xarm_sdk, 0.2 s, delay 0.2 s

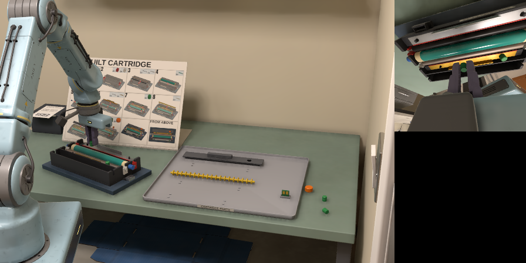R 175 495 881, 0 -1 -100, 78 -63 1, 11. Base. Camera 447 -1078 1529, 3 93 -37, 100 -4 -2
arm.set_servo_cartesian([175.1, 495.5, 880.5, 179.7, 0.5, 50.9])
arm.set_gripper_position(130)
base.move(0.0, 0.0, 0.0)

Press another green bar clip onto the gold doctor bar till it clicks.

arm.set_servo_cartesian([113.1, 517.9, 862.7, 180.1, 0.7, 50.9])
arm.set_gripper_position(3)
base.move(0.0, 0.1, 0.0)
